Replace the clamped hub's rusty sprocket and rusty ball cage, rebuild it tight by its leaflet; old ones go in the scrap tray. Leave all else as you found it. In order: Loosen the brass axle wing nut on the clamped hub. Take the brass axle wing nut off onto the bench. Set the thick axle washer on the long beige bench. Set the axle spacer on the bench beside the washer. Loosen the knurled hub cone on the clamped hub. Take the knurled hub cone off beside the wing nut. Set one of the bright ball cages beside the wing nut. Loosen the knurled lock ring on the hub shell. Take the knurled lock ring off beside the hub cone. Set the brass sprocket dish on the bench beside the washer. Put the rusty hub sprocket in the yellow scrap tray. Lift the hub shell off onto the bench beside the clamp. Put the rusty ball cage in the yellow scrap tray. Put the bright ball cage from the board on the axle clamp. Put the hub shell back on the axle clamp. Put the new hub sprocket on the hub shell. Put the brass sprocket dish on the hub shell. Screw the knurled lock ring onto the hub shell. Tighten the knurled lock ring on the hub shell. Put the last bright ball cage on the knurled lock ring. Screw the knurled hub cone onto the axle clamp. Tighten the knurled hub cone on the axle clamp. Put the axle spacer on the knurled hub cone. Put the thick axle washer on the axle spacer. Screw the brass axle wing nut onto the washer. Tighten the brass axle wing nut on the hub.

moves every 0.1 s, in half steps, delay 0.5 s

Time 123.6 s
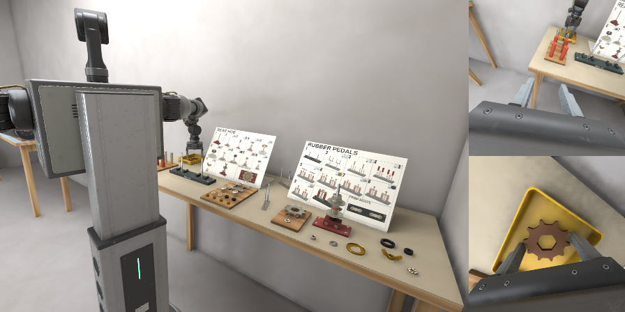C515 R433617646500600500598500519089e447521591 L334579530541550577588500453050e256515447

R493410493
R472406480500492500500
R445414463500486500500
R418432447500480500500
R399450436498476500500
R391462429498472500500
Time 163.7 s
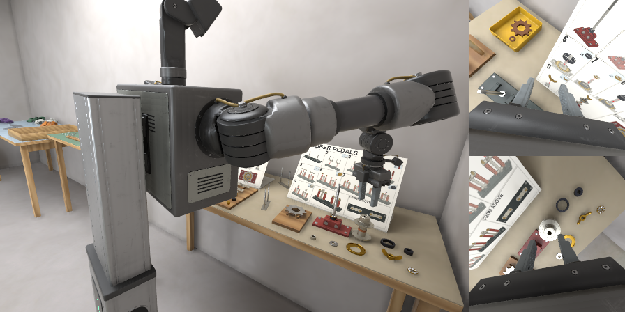C515 R622585435508600502522501403043e601495377 L458581580509579561599500486049e399501549

hold
hold
hold
R500518500
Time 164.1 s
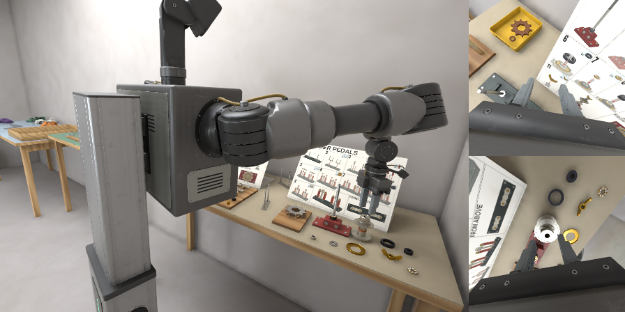C515 R622590435500600500507500400043e601501381 L458581580509579561599500486049e399501549

R498536500
R498546498
R500540498
R500526500
hold
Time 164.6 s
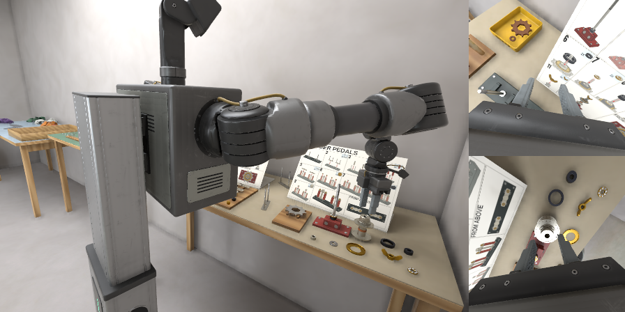C515 R622590435500600500506500400043e601501381 L458581580509579561599500486049e399501549

hold
R498498500500498500477
hold
R500500498500500500500
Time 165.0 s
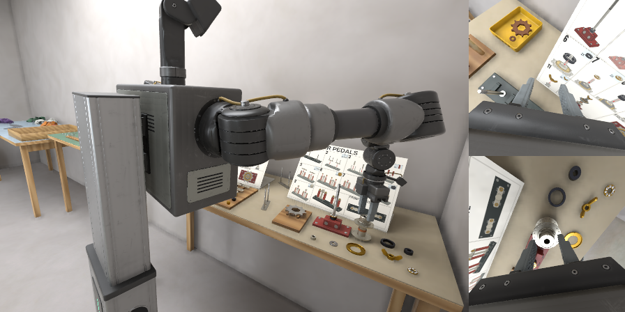C515 R622599435500600500506500400043e601507382 L458581580509579561599500486049e399501549

hold
hold
hold
hold
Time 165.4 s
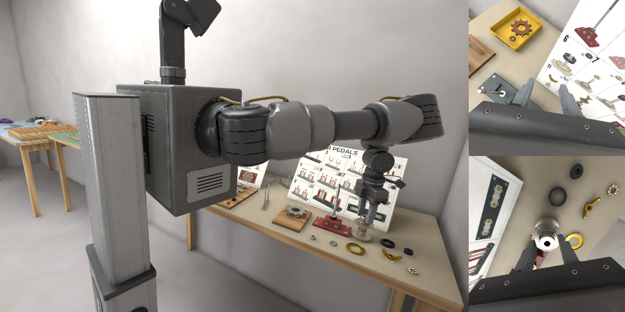C515 R622599435500600500507500400043e601507382 L458581580509579561599500486049e399501549

hold
hold
R502500498
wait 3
R500476498
R500452498
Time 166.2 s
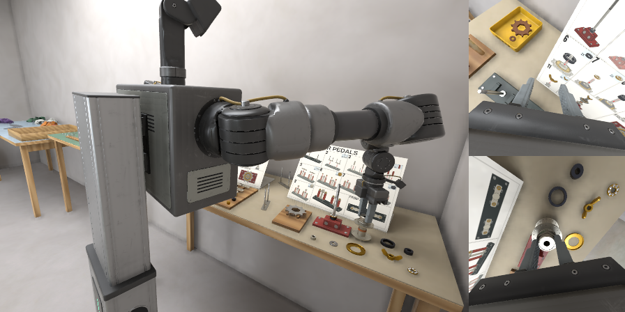C515 R622599435500600500507500400031e601507382 L458581580509579561599500486049e399501549

R500426502
R498414502e490438497
R498406502e486426499
R498406502e484430501
R494408504e480428502
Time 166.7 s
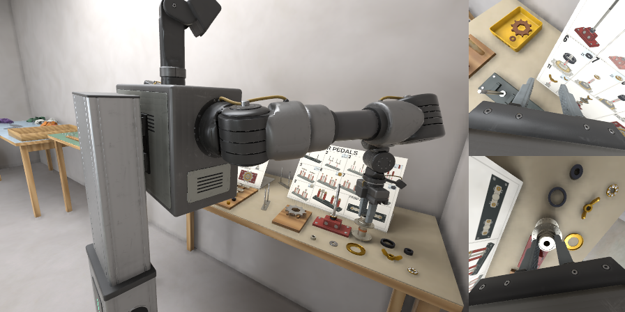C515 R622598434500600500507500400031e601506381 L458581580509579561599500486049e399501549

R487406509500498500500e476428504
R470406518500494500500e469424512
R453406530500490500500e465426517
R436412543500486500500e462432525
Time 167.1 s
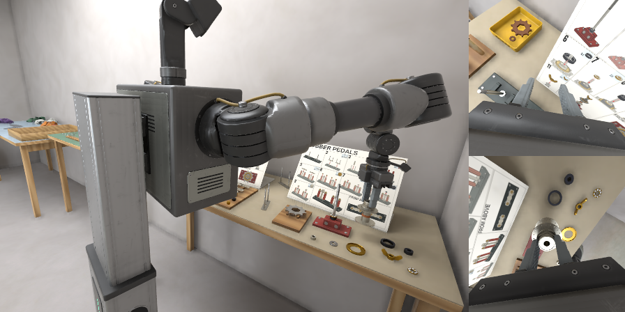C515 R622582435500600500507500400031e600495380 L458581580509579561599500486049e399501549

R428424548500484500500e459438531
R430450545500486500500e463450531
R443474538500488500500e474468526
R464506523e493496517
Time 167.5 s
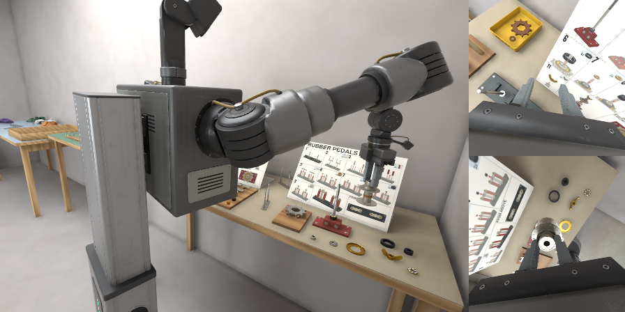C515 R619564436500600500508500400031e595481381 L458581579509579561599500486049e399501549

R483528511e505514510
R496528502
hold
hold
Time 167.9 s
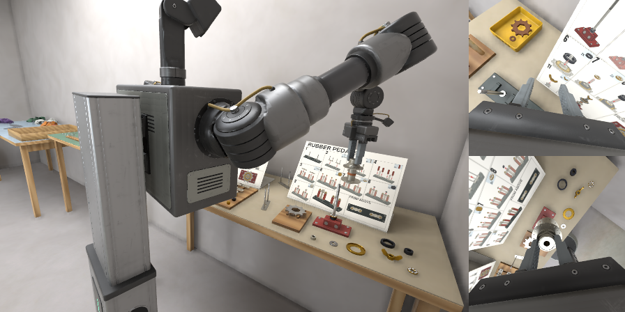C515 R606549445500600500518500402031e587468387 L458581580509579561599500486049e399501549

hold
hold
hold
R502498500500498500500
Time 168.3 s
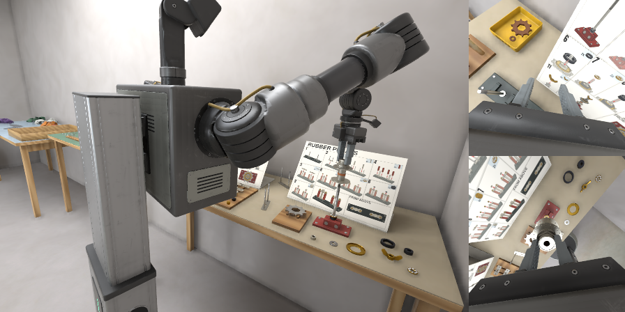C515 R601553448500600500521500402031e587469389 L458581580509579561599500486049e399501549

hold
hold
hold
hold
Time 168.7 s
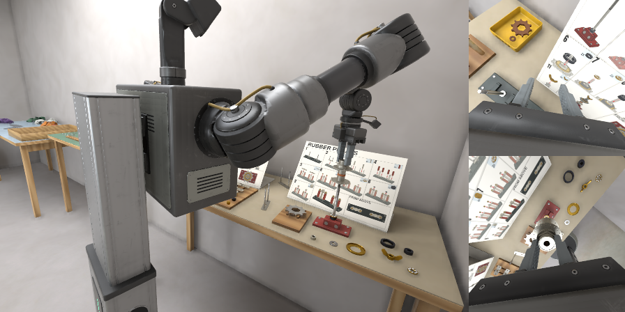C515 R601553448500600500521500402031e587469389 L458581580509579561599500486049e399501549

R498498498
R498500498
R498502498
R498504500
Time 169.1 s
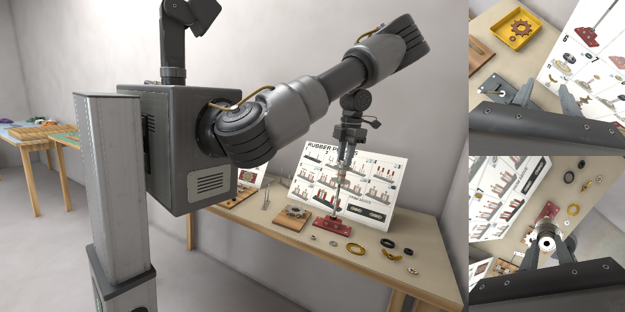C515 R601553449500600500522500402031e587469389 L458581580509579561599500486049e399501549

R498504500
R498504500
R500504500
R500506500
R500508500
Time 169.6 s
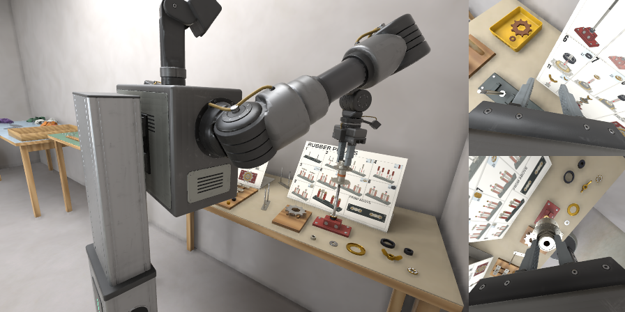C515 R601553448500600500522500402031e587469389 L458581580509579561599500486049e399501549

R498510498
hold
hold
hold
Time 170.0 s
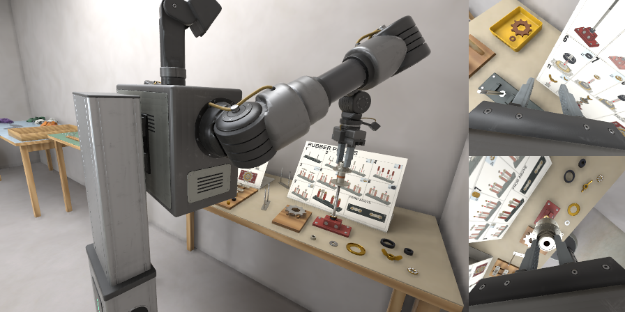C515 R601555448500600500522500402031e588470389 L458581580509579561599500486049e399501549

hold
hold
hold
hold
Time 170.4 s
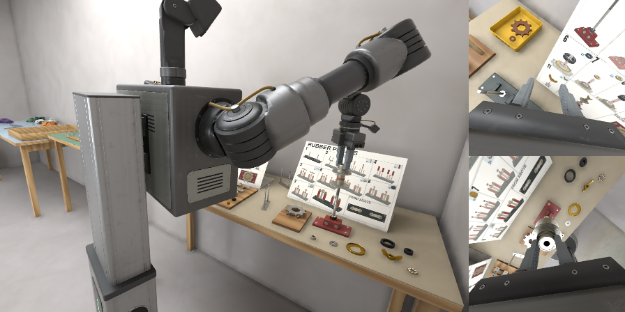C515 R601557448500600500522500402031e588471389 L458581580509579561599500486049e399501549

R498518500
R498538500
R498556498
R500560498
R500564498
R500562500
R498562500
R500560500e509534511
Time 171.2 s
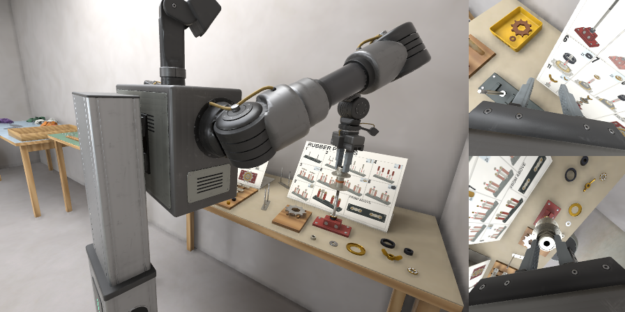C515 R601560448500600500522500402031e589473390 L458581580509579561599500486049e399501549

R500554498e507530511
R500544498e505526508
R498526500e504516504
hold
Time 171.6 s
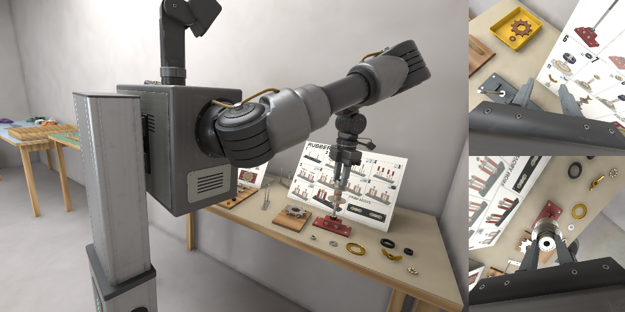C515 R601575448500600500522500402031e593483391 L458581580509579561599500486049e398501549

R498502498
hold
hold
hold
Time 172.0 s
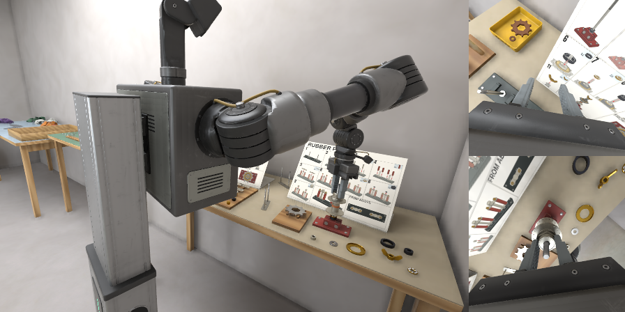C515 R601585448500600500522500402031e594488393 L458581580509579561599500486049e398501549

hold
R500498500
hold
R500500500
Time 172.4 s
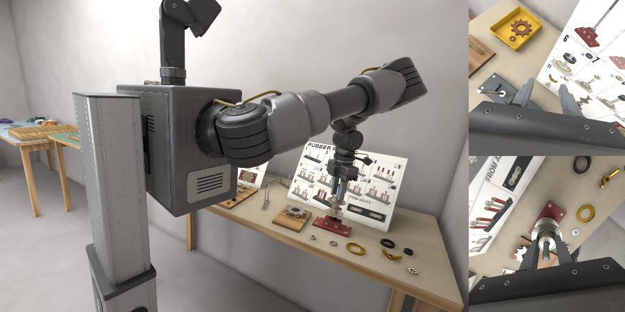C515 R601586448500600500522500402031e595488393 L458581580509579561599500486049e398501549

hold
R500502500
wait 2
R500502498
R500500496
hold
R498500496
R498500500
R498500504
R500500506
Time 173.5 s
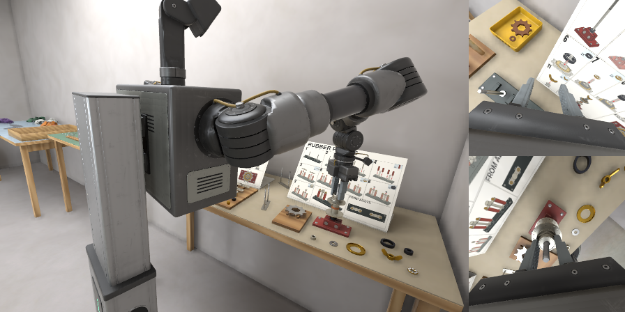C515 R601586448500600500522500402031e595489393 L458581580509579561599500486049e398501549

R502500506
R504498500
R504496498
R502496496
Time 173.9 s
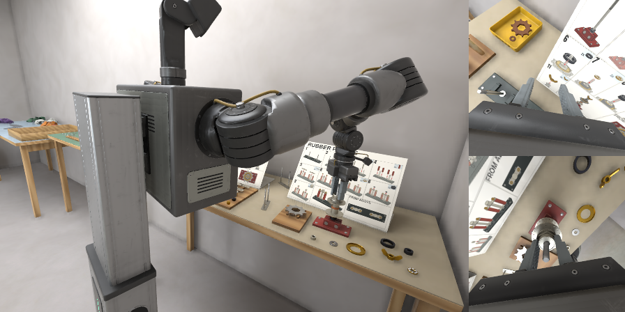C515 R601586448500600500522500402031e594489393 L458581579509579561599500486049e398501549

R500498494
R498498496
R496498500
hold
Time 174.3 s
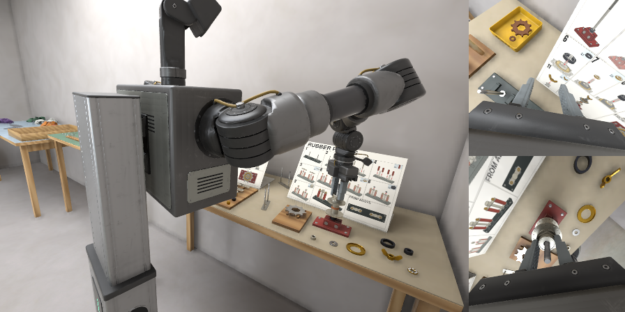C515 R601586449500600500522500402031e594489394 L458581580509579561599500486049e399501549

R500500500
hold
R500498500
hold
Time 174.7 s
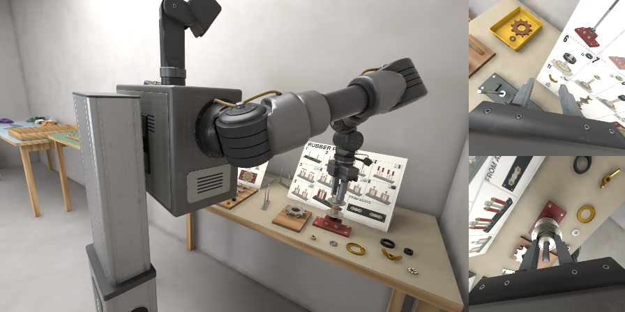C515 R601586448500600500522500402031e595489393 L458581580509579561599500486049e398501549

hold
hold
R500500500500500500511
hold
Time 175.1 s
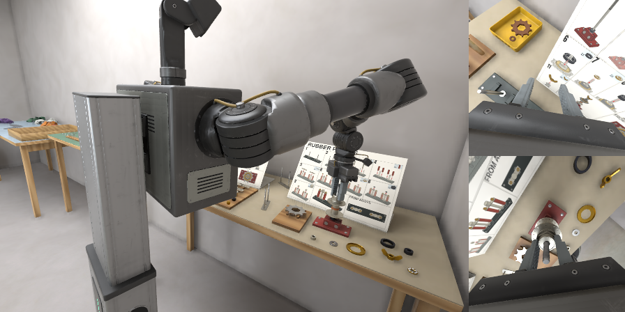C515 R601586448500600500522500402031e595489393 L458581580509579561599500486049e398501549

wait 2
R498496500500500500540
R496480502500500500540
R490464505500502500540
R471474516500504500530
R447496530500506500500
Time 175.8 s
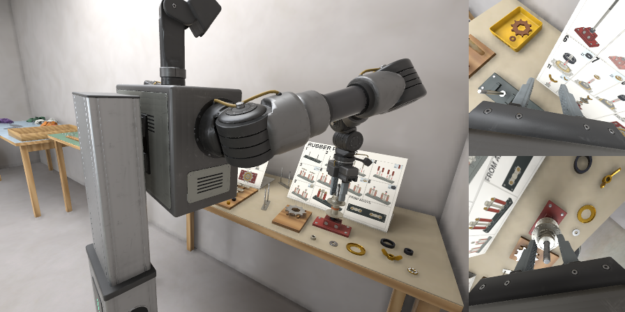C515 R601586449500600500522500402042e595489393 L458581580509579561599500486049e399501549

R424522544500508500500
R409534555500512500500e477518564
R401542558500512500500
R403546556500512500500
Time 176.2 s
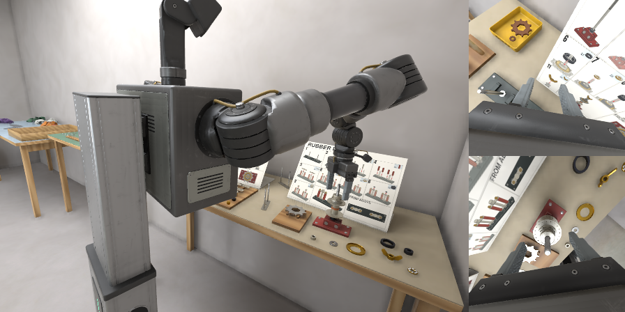C515 R600582449500600500521500402092e594487393 L458581580509579561599500486049e399501549

R418556546500512500500
R443566534500512500500
R468566518502510502500
R487554507502506502500
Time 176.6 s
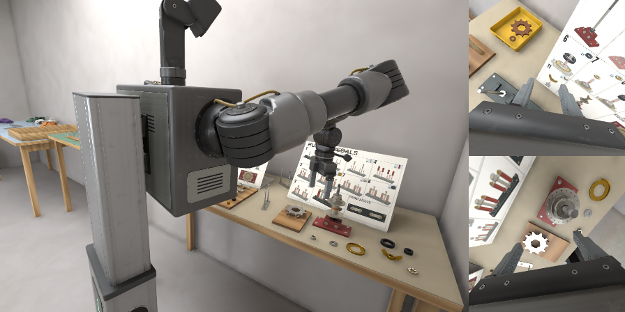C515 R581587460500600500514500401100e589490405 L458581580509579561599500486049e399501549

R498532500
hold
hold
hold
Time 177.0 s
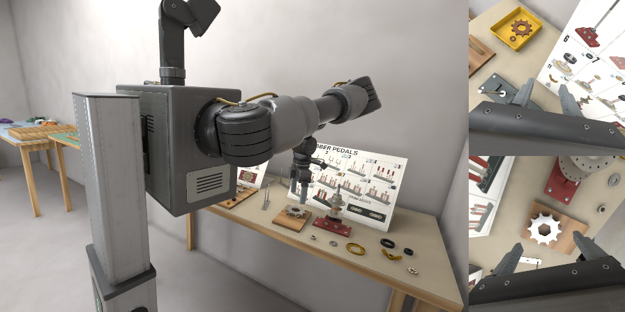C515 R568600467500600500506500400100e585500416 L458581580509579561599500486049e399501549

hold
hold
hold
hold
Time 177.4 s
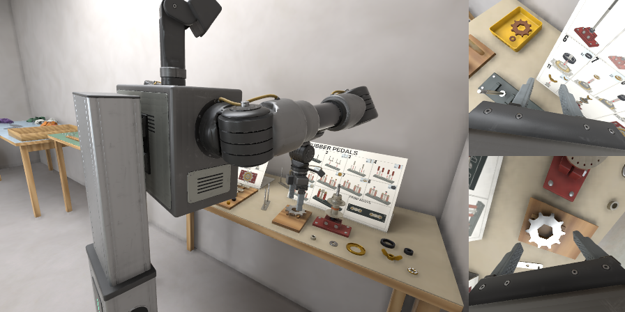C515 R568604467499600500505500400100e585503417 L458581579509579561599500486049e399501549

hold
hold
R502500502
hold
R500500500
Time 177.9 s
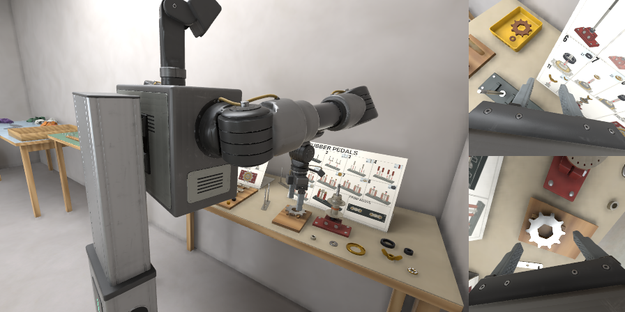C515 R568604467499600500505500400100e585503417 L458581580509579561599500486049e398501549

hold
hold
R508516501
R514534501500498498500
R512546499
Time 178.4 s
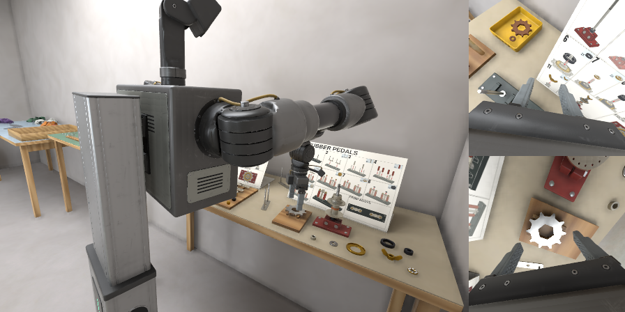C515 R568604468499600500505500400100e585503417 L458581580509579561599500486049e398501549

R506542498500498500500
R500526498
hold
hold
R500500500500500500470
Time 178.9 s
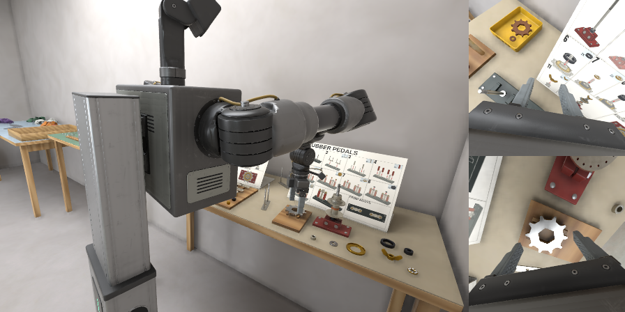C515 R570609468500600500506500400100e585507418 L458581580509579561599500486049e398501549

hold
R500500500
hold
hold
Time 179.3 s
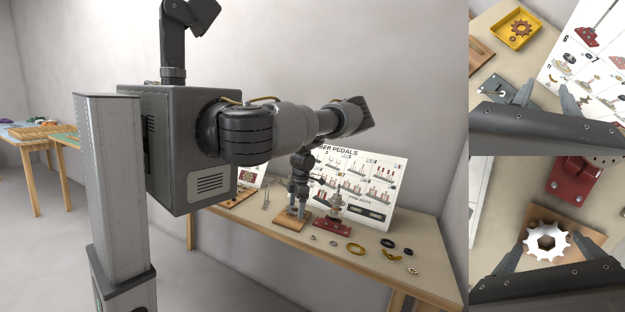C515 R570612468500600500506500400100e585510418 L458581580509579561599500486049e398501549

hold
hold
hold
R500480500
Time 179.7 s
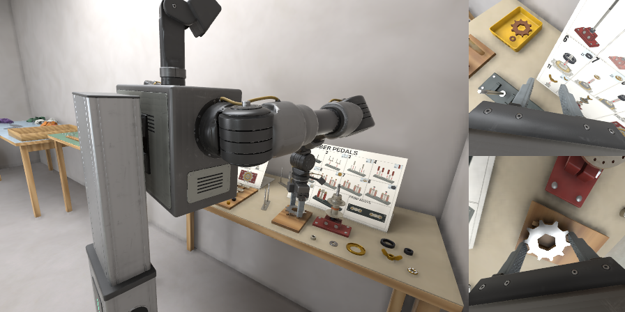C515 R570612468500600500506500400081e585510418 L458581580509579561599500486049e398501549

R500458500e500462494
R504432498
R509422493
R517412487
R532408480
R549404470
R561404461500502500500
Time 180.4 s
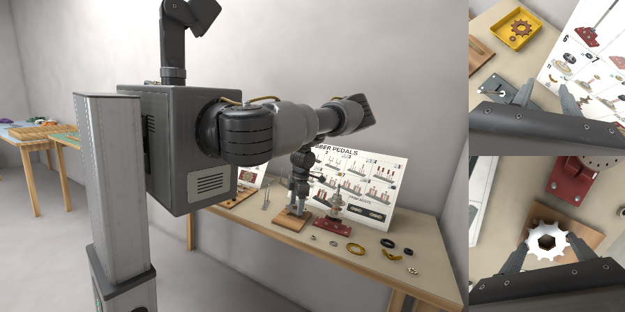C515 R570607468500600500506500400081e585504417 L458581580509579561599500486049e399501549

R570400455e511432435
R570402455e505434438
R572404456e501438442
R568420455498502500500e500454450
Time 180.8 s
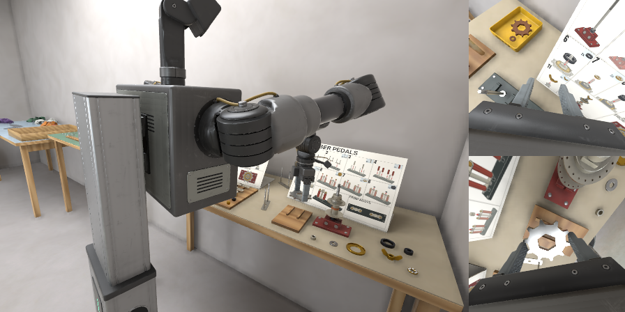C515 R574592466500600500506500400081e587494412 L458581580509579561599500486049e399501549

R561466461e507484460
R551522468e514514477
R532566480e521538492
R513580493e520548502
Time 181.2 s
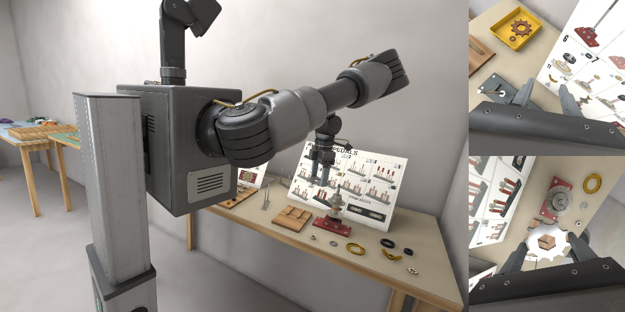C515 R589570456500600500505500400081e589478396 L458581579509579561599500486049e398501549

R500576500e515546507
R498558500e509534507
R498530500
hold
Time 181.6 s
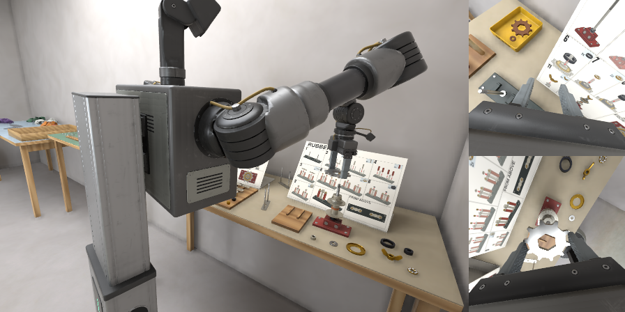C515 R599565450500600500504500400081e591477391 L458581579509579561599500486049e398501549

hold
hold
hold
hold
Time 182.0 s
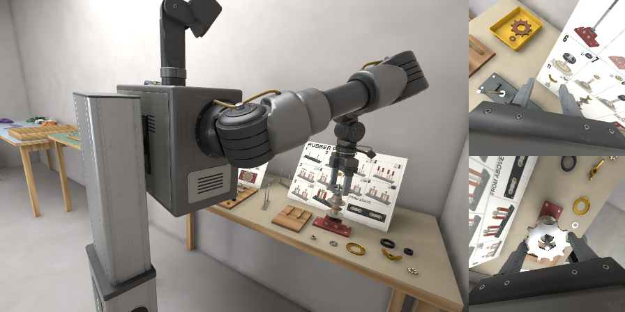C515 R601580449500600499504499400081e594486392 L458581580509579561599500486049e398501549

hold
R498500500500500496500
R498504500501502490500
R496508500501502486500
R498508500501500486500
R498506500
R500504500500500498500
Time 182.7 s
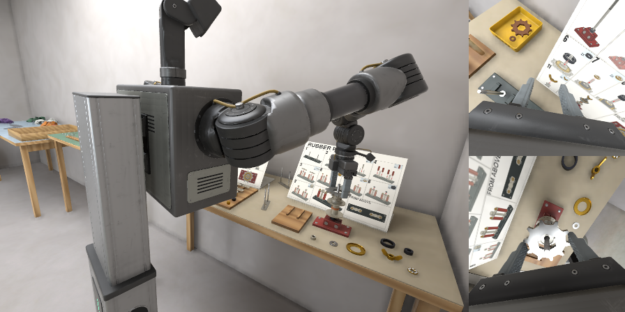C515 R601581449501600500504500400081e594487392 L458581580509579561599500486049e398501549

R504502500
R506502498
R504502498500500502500
R500506500500500504500
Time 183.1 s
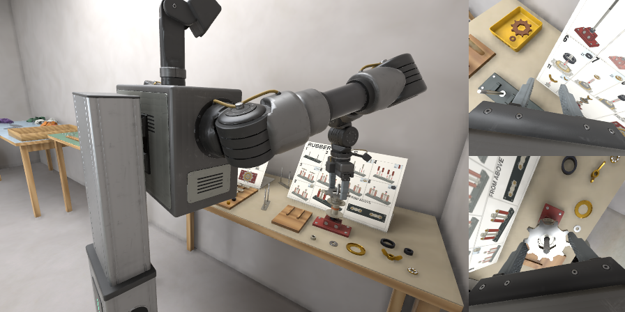C515 R600583449509600500504500400081e594487393 L458581580509579561599500486049e398501549

R496508500
R494508500
R496506500
R498506500
